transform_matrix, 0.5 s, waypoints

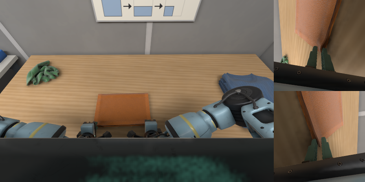R 352 -55 831, 75 3 -66, 66 1 75, 13. L 343 205 830, 75 7 -66, -66 -2 -75, 12. Base. Head 0 52. Camera 89 0 1433, 62 0 -79, 0 -100 0
right matrix: -0.030 0.661 0.750 0.352 0.999 0.011 0.030 -0.055 0.012 0.751 -0.661 0.831; gripper: 0.013
left matrix: 0.066 -0.663 0.746 0.343 -0.997 -0.020 0.071 0.205 -0.032 -0.748 -0.662 0.830; gripper: 0.012
base: 0.000 0.000 0.000
head: 0.000 0.908

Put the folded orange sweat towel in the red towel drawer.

right matrix: -0.029 0.660 0.751 0.333 1.000 0.011 0.030 -0.056 0.011 0.751 -0.660 0.848; gripper: 0.026
left matrix: 0.058 -0.662 0.747 0.324 -0.998 -0.015 0.064 0.205 -0.032 -0.749 -0.662 0.848; gripper: 0.025
base: 0.000 0.001 0.000
